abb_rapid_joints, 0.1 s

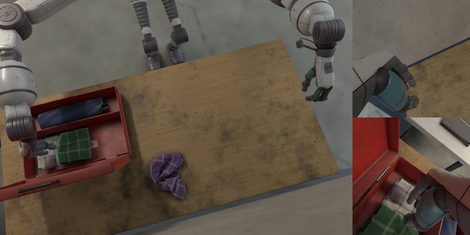R joints 147 65 -117 67 84 -87 92, 778 -707 882, 1 34 -94, -3 -94 -34, 25, tips 22 35 154, 30 80 155, 6 81 155. L joints 99 49 -32 83 59 -77 18, 922 424 993, 14 -14 -98, -99 1 -14, 23, tips 21 -36 153, 30 -79 155, 6 -79 155. Torso joints 279. Base. Camera 1165 -187 2020, -29 6 -96, 30 95 -4
T_ROB_R: MoveAbsJ [147.4,65.4,-117.2,67.4,83.9,-86.8,92.5], vmax, fine, tool0;
T_ROB_R: g_MoveTo 24.7;
T_ROB_R: Set_thumb [21.5,35.4,153.6];
T_ROB_R: Set_index [30.0,80.4,155.0];
T_ROB_R: Set_middle [5.7,80.6,154.8];
T_ROB_L: MoveAbsJ [99.5,49.2,-31.9,83.2,58.8,-77.2,18.2], vmax, fine, tool0;
T_ROB_L: g_MoveTo 22.7;
T_ROB_L: Set_thumb [21.3,-36.3,153.0];
T_ROB_L: Set_index [29.7,-79.5,154.5];
T_ROB_L: Set_middle [5.7,-79.4,154.8];
Set_torso [279.1];
Set_base [0.0,0.0,0.0];

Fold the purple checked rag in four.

T_ROB_R: MoveAbsJ [149.7,65.4,-116.6,71.0,78.2,-89.7,91.9], vmax, fine, tool0;
T_ROB_R: g_MoveTo 24.9;
T_ROB_R: Set_thumb [21.5,35.5,153.6];
T_ROB_R: Set_index [30.1,80.4,155.1];
T_ROB_R: Set_middle [5.7,80.9,154.3];
T_ROB_L: MoveAbsJ [99.6,49.2,-31.9,83.2,58.8,-77.3,18.2], vmax, fine, tool0;
T_ROB_L: g_MoveTo 22.6;
T_ROB_L: Set_thumb [21.3,-36.4,153.0];
T_ROB_L: Set_index [29.8,-79.4,154.6];
T_ROB_L: Set_middle [5.7,-79.3,154.8];
Set_base [-0.1,-0.1,0.0];
